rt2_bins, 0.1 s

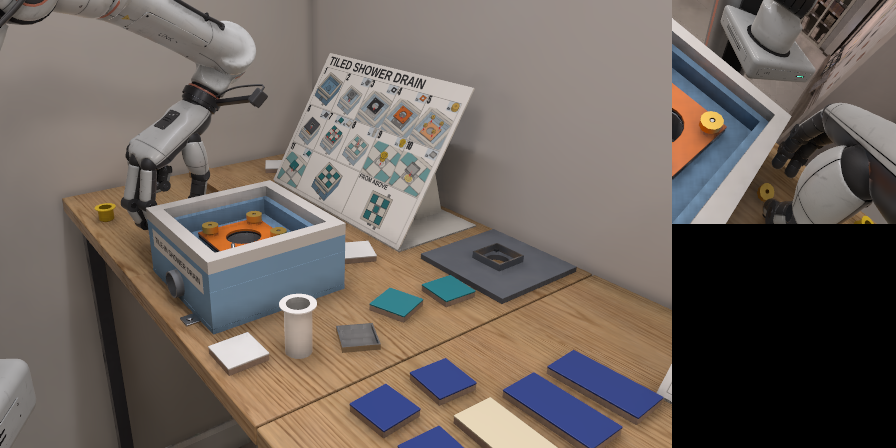R 502 -232 58, -2 -1 -100, -64 77 0, 40, tips 21 36 176, 34 97 178, 9 97 178, -14 57 93, -30 55 84. Base. Camera -486 -464 492, 91 -4 -41, -3 -100 1

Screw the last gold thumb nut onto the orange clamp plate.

0 128 128 128 128 128 128 180 128 128 128 128 128 128 128 128 128 128 128 128 128 128 128 128 128 128
